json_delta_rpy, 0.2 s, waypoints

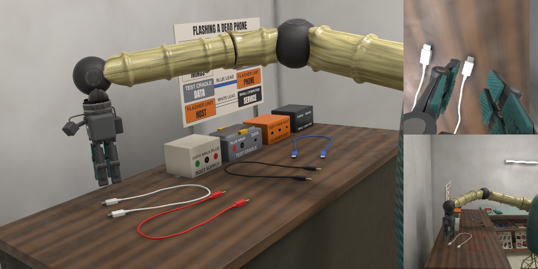R 827 182 73, -1 -1 -100, 93 -35 0, 42. Base. Camera -106 685 400, 74 -63 -24, -67 -74 -8

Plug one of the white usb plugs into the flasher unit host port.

{"arm": {"position": {"x": 0.0, "y": 0.1, "z": -4.6}, "rotation": {"roll": 0.1, "pitch": -0.2, "yaw": 0.0}}, "base": {"forward": 0.2, "left": 0.0, "turn_left": 0.0}}
